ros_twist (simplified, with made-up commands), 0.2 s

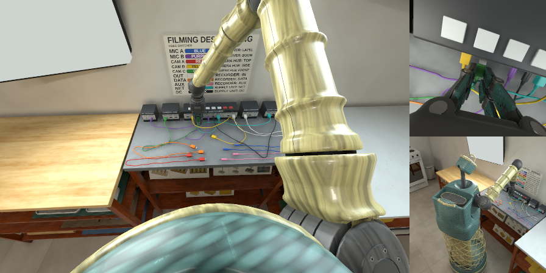R 786 -281 48, 2 0 -100, -36 -93 0, 17. Base. Head -24 49. Camera 122 -32 702, 60 -27 -75, -40 -91 0

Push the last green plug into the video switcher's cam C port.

twist: {linear: {x: 0.018, y: -0.009, z: -0.001}, angular: {x: 0.00, y: 0.00, z: 0.00}}
gripper: {position: 0.000}
cmd_vel: {linear: {x: 0.000, y: 0.000}, angular: {z: 0.00}}
head: {pan: 0.00, tilt: 0.00}
